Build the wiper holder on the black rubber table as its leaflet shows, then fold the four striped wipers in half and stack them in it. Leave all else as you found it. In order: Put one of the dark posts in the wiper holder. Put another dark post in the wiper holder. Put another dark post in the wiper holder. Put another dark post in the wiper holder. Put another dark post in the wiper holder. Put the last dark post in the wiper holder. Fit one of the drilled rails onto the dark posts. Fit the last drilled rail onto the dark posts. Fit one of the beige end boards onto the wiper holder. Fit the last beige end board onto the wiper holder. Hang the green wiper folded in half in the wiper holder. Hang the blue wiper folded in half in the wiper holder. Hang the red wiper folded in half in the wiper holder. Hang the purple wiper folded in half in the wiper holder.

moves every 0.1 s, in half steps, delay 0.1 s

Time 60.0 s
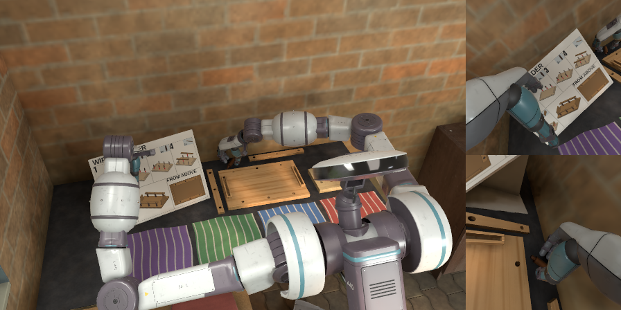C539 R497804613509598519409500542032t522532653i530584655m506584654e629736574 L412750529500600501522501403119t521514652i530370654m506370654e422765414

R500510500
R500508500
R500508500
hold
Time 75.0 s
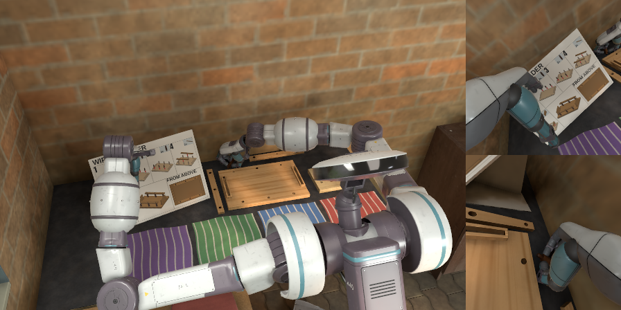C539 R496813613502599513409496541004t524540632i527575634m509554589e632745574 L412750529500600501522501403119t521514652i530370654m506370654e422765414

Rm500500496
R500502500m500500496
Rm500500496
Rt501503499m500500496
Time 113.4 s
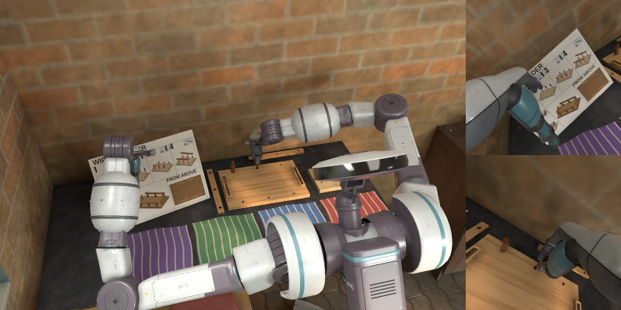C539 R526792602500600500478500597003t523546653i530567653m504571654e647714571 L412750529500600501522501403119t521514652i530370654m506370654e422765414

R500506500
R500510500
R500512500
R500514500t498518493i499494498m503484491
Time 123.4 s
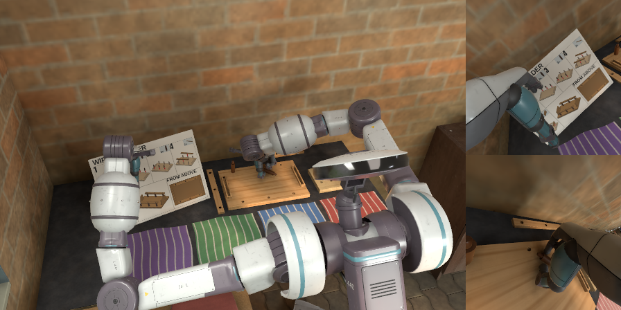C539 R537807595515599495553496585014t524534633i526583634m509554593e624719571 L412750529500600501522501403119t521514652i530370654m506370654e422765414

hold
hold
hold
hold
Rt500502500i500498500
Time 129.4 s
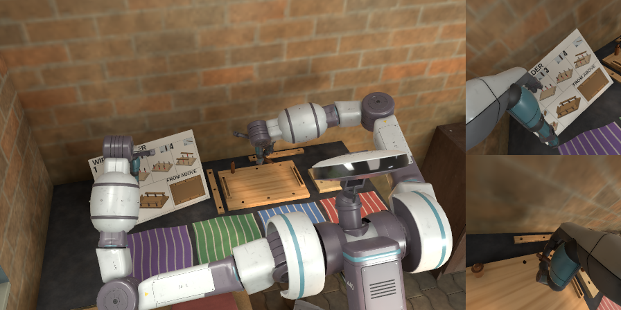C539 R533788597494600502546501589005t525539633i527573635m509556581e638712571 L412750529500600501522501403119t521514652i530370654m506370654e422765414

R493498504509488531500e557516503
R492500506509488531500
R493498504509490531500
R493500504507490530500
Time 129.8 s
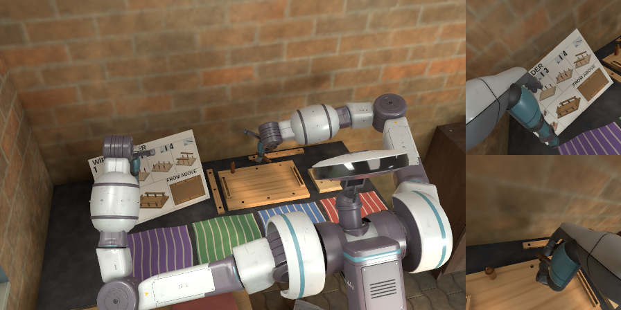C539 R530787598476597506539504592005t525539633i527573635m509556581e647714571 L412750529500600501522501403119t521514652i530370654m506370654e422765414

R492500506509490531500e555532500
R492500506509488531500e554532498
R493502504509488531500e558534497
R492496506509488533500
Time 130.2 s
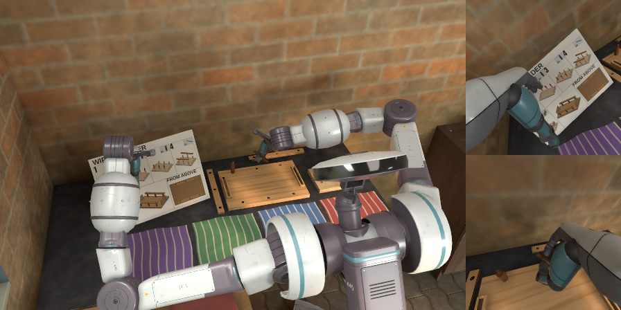C539 R528787600456589509531506595005t525539633i527573635m509556581e658721572 L412750529500600501522500403119t521514652i530370654m506370654e422766414

R493506504509490531500
R492504506509490531500
R490502508509488531500e549550493
R492500508509488533500e547552490
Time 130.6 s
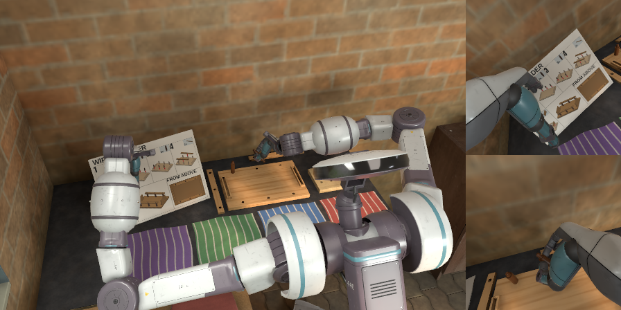C539 R525786601437577511523505597005t525539633i527573635m509556581e667729571 L412750529500600501522501403119t521514652i530370654m506370654e422765414

R490500506509488533500e539556491
R492504506509490531500e537562490
R492504506508490528500e533564489
R492502506506492526500e527556490
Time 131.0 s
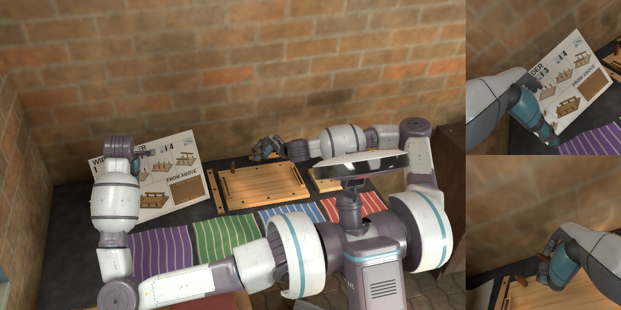C539 R523786602422562509514503599005t525539633i527573635m509556581e675739569 L412750529500600501522501403119t521514652i530370654m506370654e422765414

R495502505506494520500
R497502503505496513500
R498502501
R498500501501498504500
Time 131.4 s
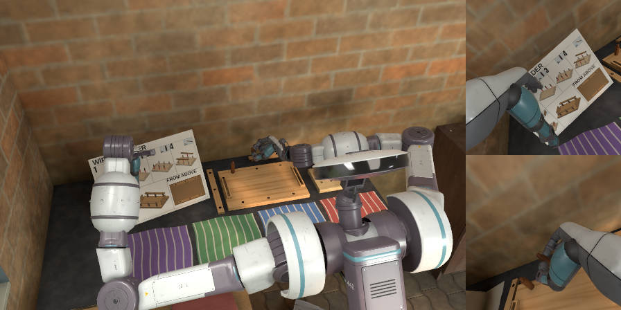C539 R521786603414550508509500600005t525539633i527573635m509556581e680748567 L412750529500600501522501403119t521514652i530370654m506370654e422765414

hold
hold
hold
R500504498
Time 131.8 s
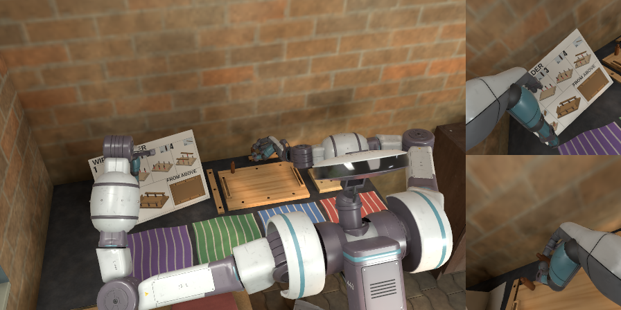C539 R521785603413549507508500600005t525539633i527573635m509556581e680749567 L412750529500600501522501403119t521514652i530370654m506370654e422765414

R500510500
R500516500
R498520500
R499526498e499532496
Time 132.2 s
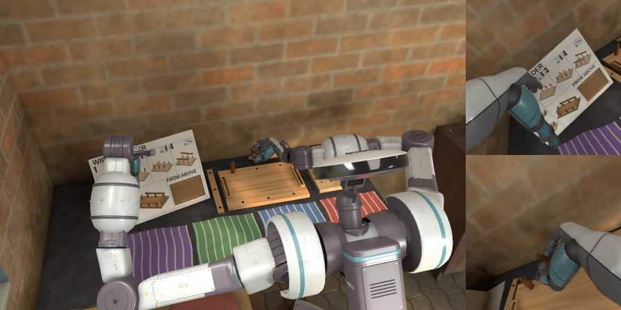C539 R521788603413549507508500600005t525539633i527573635m509556581e680751567 L412750529500600501522501403119t521514652i530370654m506370654e422765414

R499530498e502550492
R500530500
R500526500
R498518500
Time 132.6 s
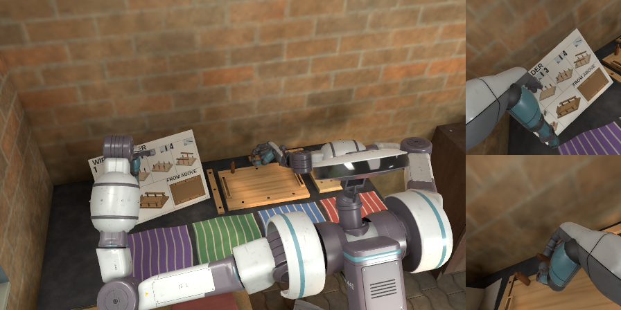C539 R521793603413549507508500600005t525539633i527573635m509556581e680758566 L412750529500600501522501403119t521514652i530370654m506370654e422765414

R498512500
R500506500
hold
hold
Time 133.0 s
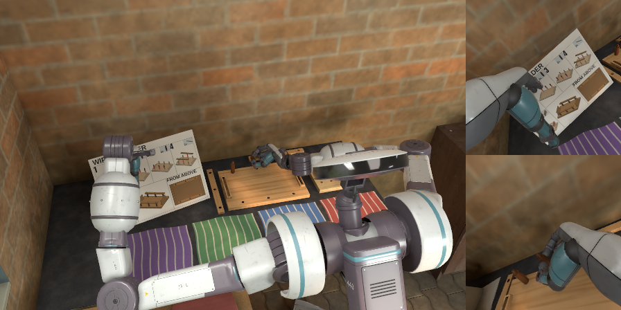C539 R521796603413549507508500600005t525539633i527573635m509556581e680761566 L412750529500600501522501403119t521514652i530370654m506370654e422765414

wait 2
R500504500
R500508500
R500512500
R502508500
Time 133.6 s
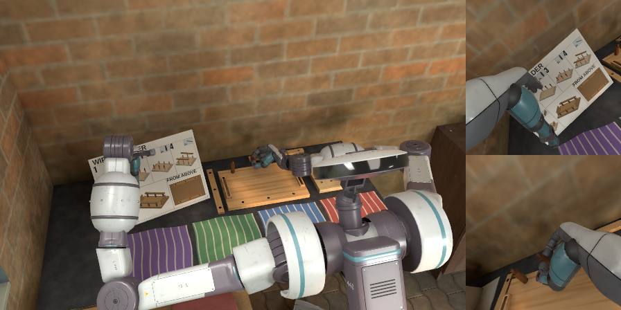C539 R521797603413549507508500600005t525539633i527573635m509556581e680762565 L412750529500600501522501403119t521514652i530370654m506370654e422765414

R506504501
R508502500
R510502500
R510502500
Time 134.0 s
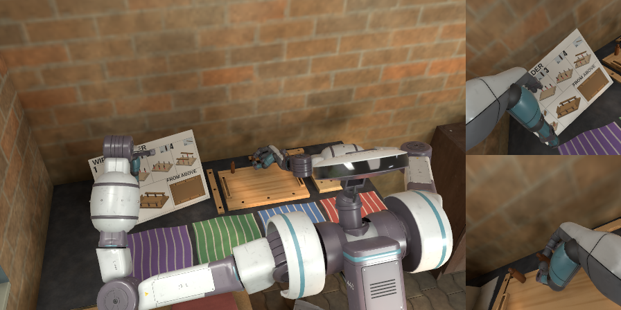C539 R522798603413549507508500600005t525539633i527573635m509556581e681763565 L412750529500600501522501403119t521514652i530370654m506370654e422765414

R510502500e509494498
R511502498
R508502500
R508504500
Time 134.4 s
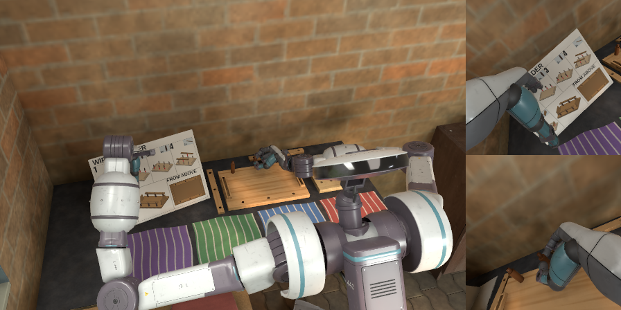C539 R524798603413549507508500600005t525539633i527573635m509556581e682762564 L412750529500600501522501403119t521514652i530370654m506370654e422765414

R506506499
R506506499t499503499i500496498
R502506500
R502504500
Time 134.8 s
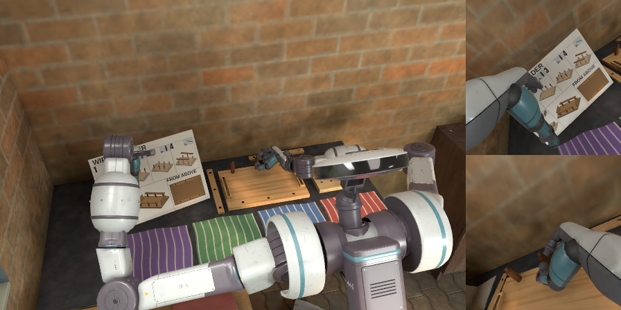C539 R525799603413549507508500600004t525539633i527573635m509556581e684763564 L412750529500600501522501403119t521514652i530370654m506370654e422765414

R500504500
hold
hold
Rt500502499i500497499
Rt500501500i500499500
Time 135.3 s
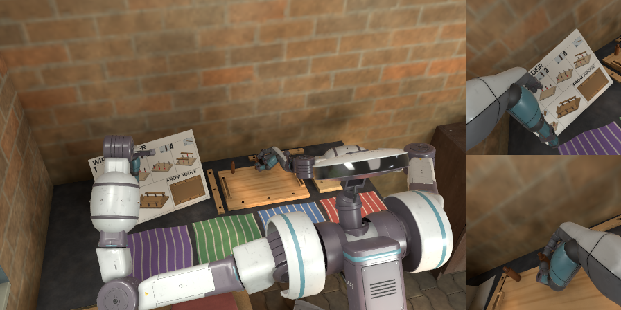C539 R525799603413549507508500600004t524539633i527573635m509556581e684763563 L412750529500600501522501403119t521514652i530370654m506370654e422765414

Rt500499500i500501500
hold
Rt500499500i500501500
Rt500499500i500501500
Rt500497500i499503500
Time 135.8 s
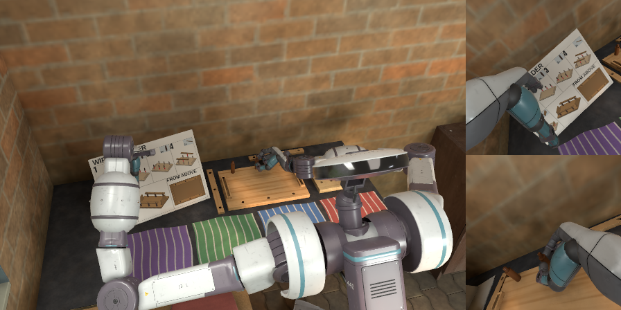C539 R525800603413549507508500600007t524538634i527575635m509556581e684763563 L412750529500600501522501403119t521514652i530370654m506370654e422765414

Rt500492501i499509499m500499503
Rt500492500i499510500m500499507
Rt500496500i499507500m500499509
Rt500500499m500500507
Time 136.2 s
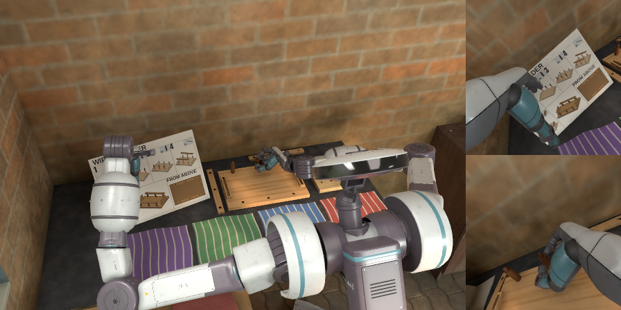C539 R525800603413549507508500600018t524531634i526583635m509554586e684763563 L412750529500600501522501403119t521514652i530370654m506370654e422765414

Rm500500505
hold
Rm500500502
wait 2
R506494499
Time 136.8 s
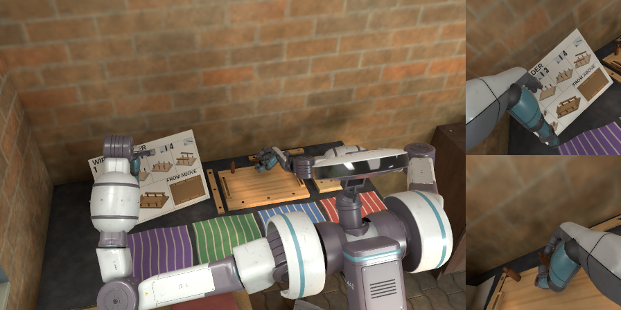C539 R525800603413549507508500600017t524532633i525584635m509554593e684763563 L412750529500600501522501403119t521514652i530370654m506370654e422765414

R513486499
R521476499
R527468498e524470495
R527456498e528462496
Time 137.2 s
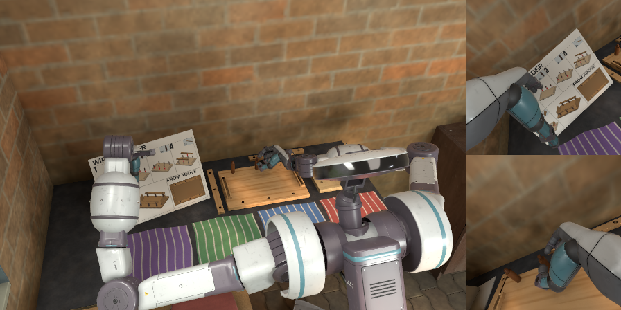C539 R528797603413549507508500600017t524532633i525584635m509554593e686762563 L412750529500600501522501403119t521514652i530370654m506370654e422765414

R523446497e526458496
R521444497e524460495
R521444499500500498500e519456496
R526456496500498490500
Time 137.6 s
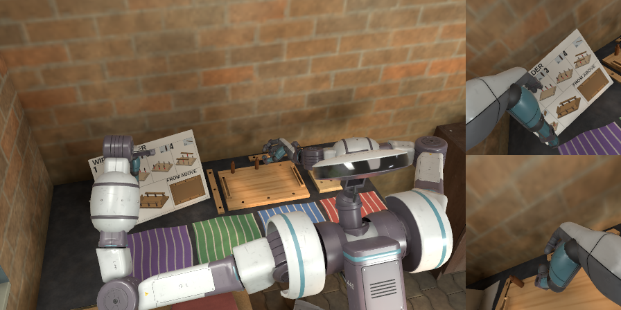C539 R533786602413549507508500600017t524532633i525584635m509554593e691754562 L412750529500600501522501403119t521514652i530370654m506370654e422765414

R530466493501494480500
R533474489502492472500
R533478489503492470500
R535480490501492467500e512418493
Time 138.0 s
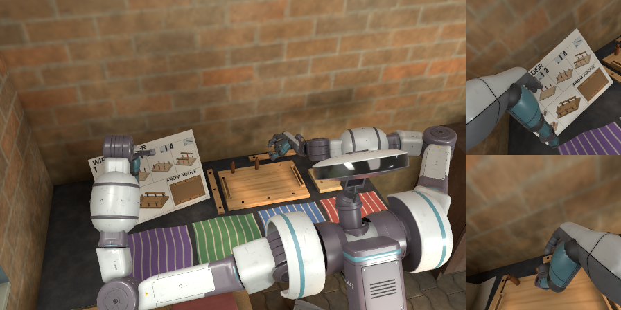C539 R539780600420560505505497600017t524532633i525584635m509554593e696742561 L412750529500600501522501403119t521514652i530370654m506370654e422765414

R533480489501492467500e510418492
R533480489501490467500e504420491
R533484489501492469500e504434491
R531480491502492472500e505442489
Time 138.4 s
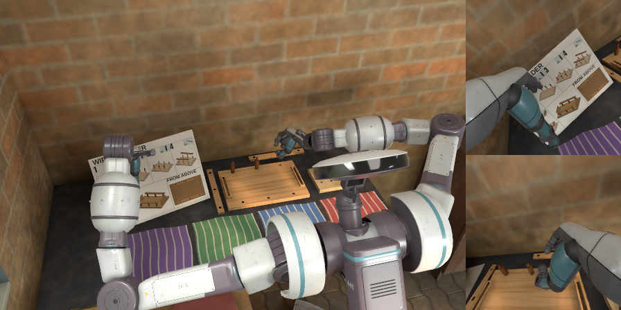C539 R548776598437577502497496600017t524532633i525584635m509554593e698724559 L412750529500600501522501403119t521514652i530370654m506370654e422765414

R527486490502494474500e500450492
R520486494501494480500
R515496495499496485500
hold
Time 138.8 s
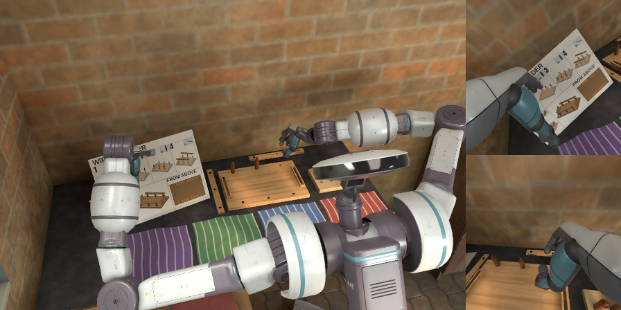C539 R553774596447585500493496600017t524532633i525584635m509554593e698717557 L412750529500600501522501403119t521514652i530370654m506370654e422765414

hold
R500500500
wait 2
Rt500499502i500502503m500500501
Rt500493510i499511512m499501514
Rt501479519i501527519m498514539
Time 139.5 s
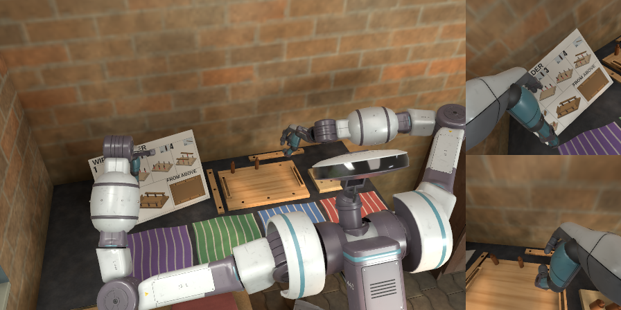C539 R553774596449586500493496600018t524531634i525586637m509554593e698716557 L412750529500600501522501403119t521514652i530370654m506370654e422765414

Rt499465518i502536515m497549556
Rt499465509i505531506m498566547
Rt498476501i504516500m499555523
Rt498489499i503506500m500530504
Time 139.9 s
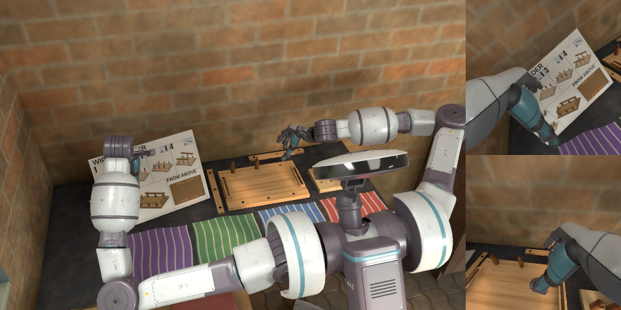C539 R553774596449586500493496600089t524499654i527622655m506594650e698716557 L412750529500600501522501403119t521514652i530370654m506370654e422765414

Rt498494499i501503500m500516500
hold
Rm500506500
hold
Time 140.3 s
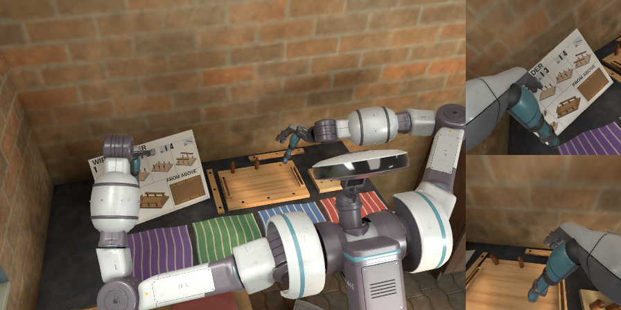C539 R553774596449586500493496600119t522487652i530629654m506628655e698716557 L412750529500600501522501403119t521514652i530370654m506370654e422765414

R502500499500500498500t500504501i500494501m500497499
R509500498501500496500t500508501i500490501m500493499
R517500496500498492500t500511501i500488501m500490500
R526500494500498490500t500511500i500489500m500490500
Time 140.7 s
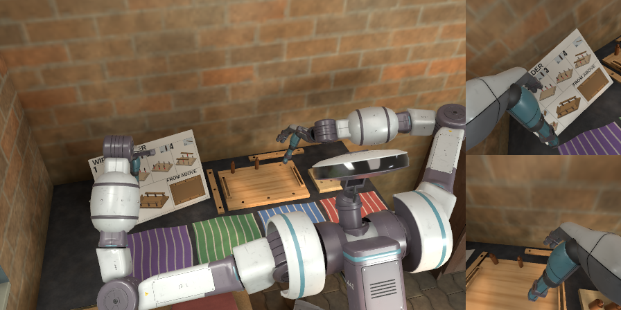C539 R554774596450587500492495600114t522490653i530623655m506627654e698716557 L412750529500600501522501403119t521514652i530370654m506370654e422765414

R532500493501496486500t500511500i500489500m500489500
R537500490502496484500t500511500i500489500m500489500e514474485
R540500489500494482500t500511500i500489500m500489500e516472483
R540500489500494482500t500512500i500489500m500489500
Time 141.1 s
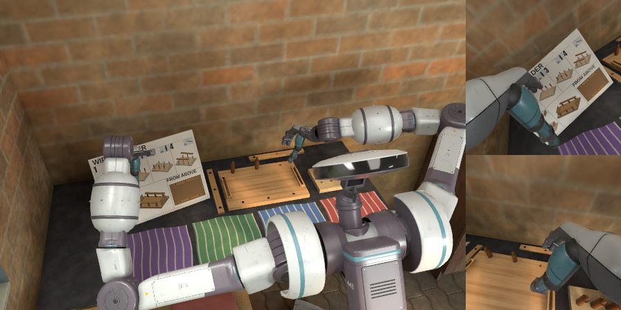C539 R560774595458591500490495599087t522504653i530609655m506613654e701713555 L412750529500600501522501403119t521514652i530370654m506370654e422765414

R542500489501496480500t500512500i500489500m500489500
R543500490503496480500t500510500i500489500m500489500
R542500489502496482500t500509500i500489500m500488500
R542502489500494482500t500509500i500489500m500488500
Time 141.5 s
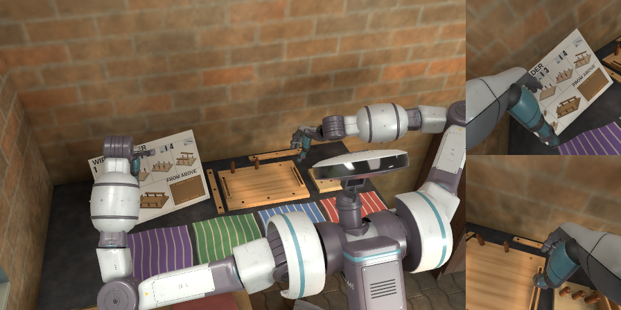C539 R569774592470595500486496599059t522518653i529596655m506600654e705709551 L412750529500600501522501403119t521514652i530370654m506370654e422765414

R542500489500494482500t500509500i500495500m500488500e512482484
R541500491501496480500t500509500i500494500m500495500e511480486
R540502489501496480500t500503500m500495500e513488489
R540500489501496480500t500503500m500497500e516508493
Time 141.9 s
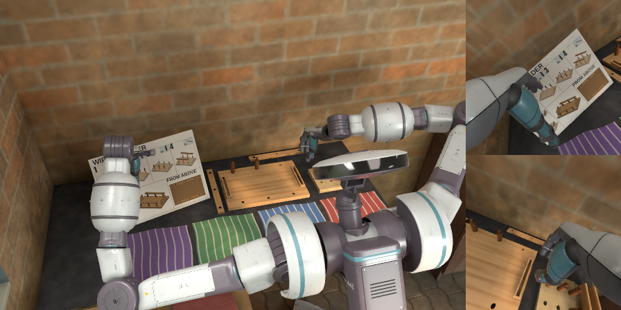C539 R578775590482598499482497598038t522528653i529586655m506586654e708706548 L412750529500600501522501403119t521514652i530370654m506370654e422765414

R542502489500494482500t499500500m500499500e518516492
R541502491502494482500t500505499i500497499m500499500
R543502491502496484500t500502500i501500500
R541504491500498490500t500503500i500499500m500499500
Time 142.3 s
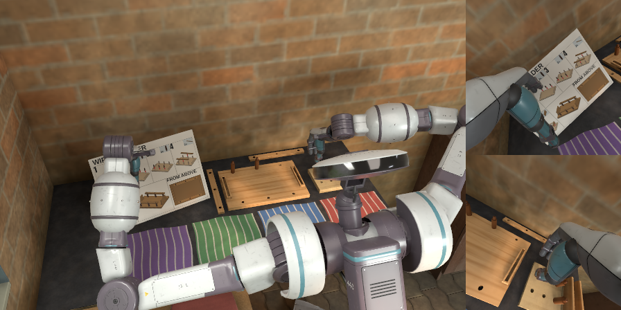C539 R587775588495600500478499598032t521531653i529582655m506584654e711708546 L412750529500600501522501403119t521514652i530370654m506370654e422765414

R543508491499500494500t500506499i500497499m500497499
R545510492t499500500i500501500m500499500
R545508494t500499500e542510469
R545508494m500501501
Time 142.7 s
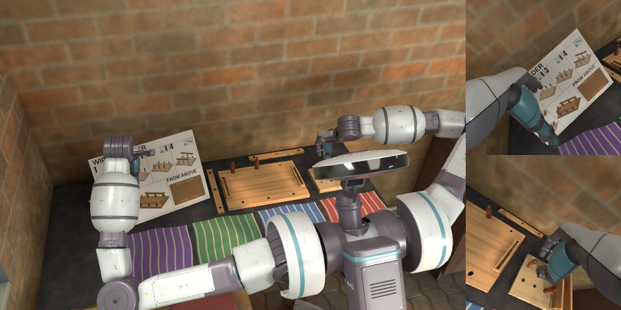C539 R596776586500600500478500597025t521536653i530580654m506582654e717710542 L412750529500600501522501403119t521514652i530370654m506370654e422765414

R545508494
R545510494
R545510494e542540469
R545510494e540542468
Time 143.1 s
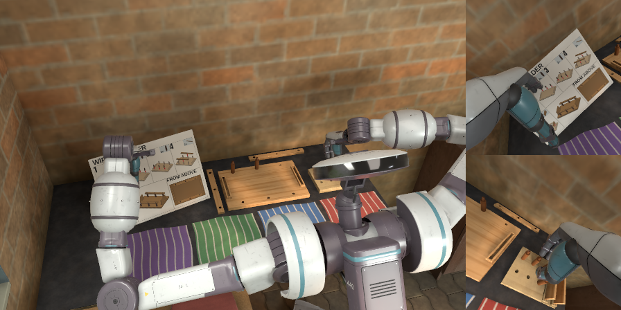C539 R605778585500600500478500597030t521533653i530583654m506583655e726713535 L412750529500600501522501403119t521514652i530370654m506370654e422765414

R543514493
R538518496
R528526496
R518534500
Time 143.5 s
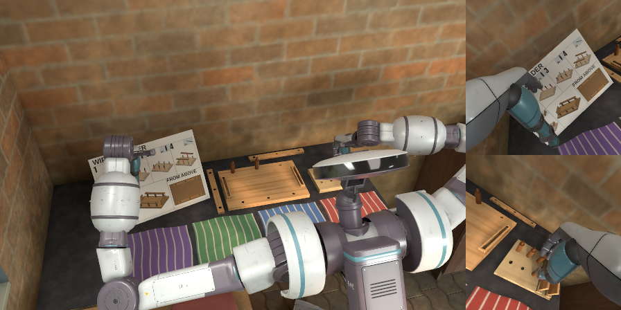C539 R614781584500600500478500598030t521533653i530583654m506583655e733720529 L412750529500600501522501403119t521514652i530370654m506370654e422765414

R510542500
R505546503
R502544500
R500538500e501510502
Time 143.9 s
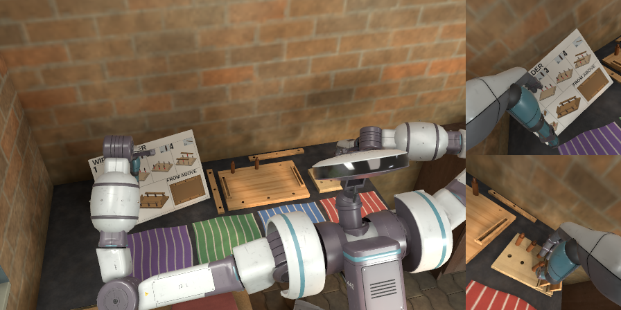C539 R617789584500600500478500597030t521533653i530583654m506583655e735725527 L412750529500600501522501403119t521514652i530370654m506370654e422765414

R500532500e497504503
R500524500
R500514500
hold
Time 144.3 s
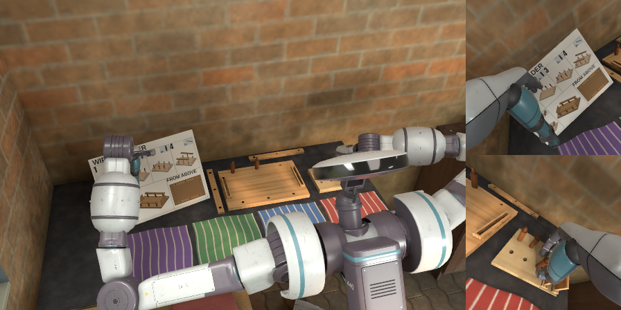C539 R617796584500600500478500598030t521533653i530583654m506583655e735726528 L412750529500600501522501403119t521514652i530370654m506370654e422766414

hold
hold
Rt500503500i500497500m500496500
Rt500505500i500496500m500494500
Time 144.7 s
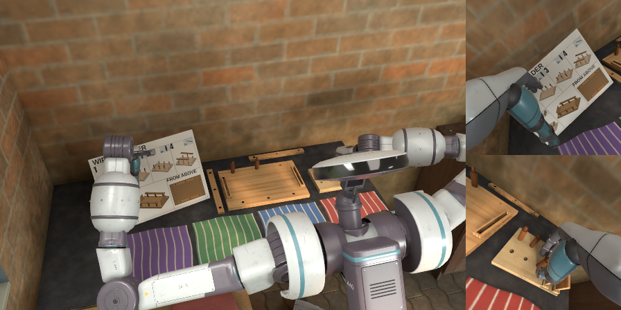C539 R617796584500600500478500598030t521533653i530583654m506583655e735726528 L412750529500600501522501403119t521514652i530370654m506370654e422765414

Ri500495500
Rt500504500i500495500m500494499
Rt500503500i500495500m500494499
Rt500503500i500495500m500495500
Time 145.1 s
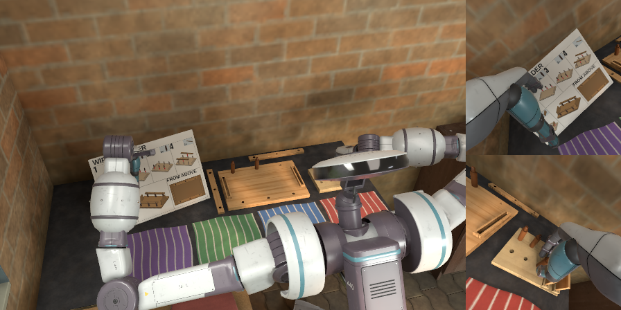C539 R617796584500600500478500598019t522538653i530578655m506577655e735726528 L412750529500600501522501403119t521514652i530370654m506370654e422765414

Rt500503500i500495500m500496500
Rt500504500i500495500m500496500
Rt500504500i500495500m500495500
Rt500499500i500495500m500500499
